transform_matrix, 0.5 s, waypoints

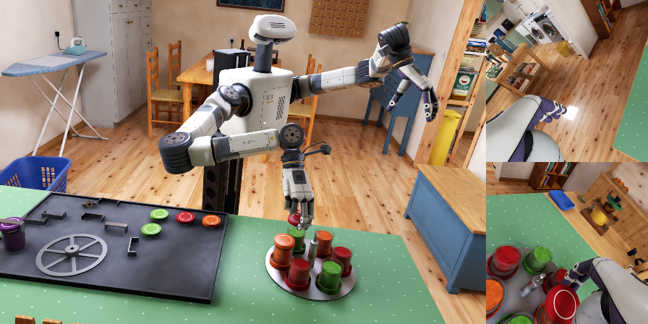R 521 -383 146, 0 0 -100, 80 -60 -1, 50, tips 15 14 124, 24 79 125, 6 80 125, -10 43 56, -22 42 51. L 629 -19 415, 0 0 -100, -100 0 0, 96, tips 15 12 123, 21 -106 124, 4 -106 125, -13 -107 122, -28 -104 102. Base. Camera 920 -1146 684, -57 71 -42, 75 65 9
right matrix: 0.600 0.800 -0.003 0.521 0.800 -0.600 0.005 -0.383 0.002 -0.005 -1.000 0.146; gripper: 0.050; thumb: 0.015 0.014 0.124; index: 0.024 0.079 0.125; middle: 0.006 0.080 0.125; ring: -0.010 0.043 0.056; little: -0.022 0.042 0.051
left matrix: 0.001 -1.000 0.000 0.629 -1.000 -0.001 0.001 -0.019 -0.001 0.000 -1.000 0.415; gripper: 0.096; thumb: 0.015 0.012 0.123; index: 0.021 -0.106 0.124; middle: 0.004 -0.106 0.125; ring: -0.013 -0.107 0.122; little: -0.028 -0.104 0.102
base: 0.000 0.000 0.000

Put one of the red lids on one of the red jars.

right matrix: 0.681 0.732 -0.004 0.625 0.732 -0.681 0.000 -0.327 -0.003 -0.003 -1.000 0.148; gripper: 0.035; thumb: 0.016 0.036 0.120; index: 0.023 0.068 0.123; middle: 0.006 0.068 0.122; ring: -0.010 0.043 0.055
left matrix: 0.001 -1.000 0.000 0.629 -1.000 -0.001 0.000 -0.019 0.000 0.000 -1.000 0.415
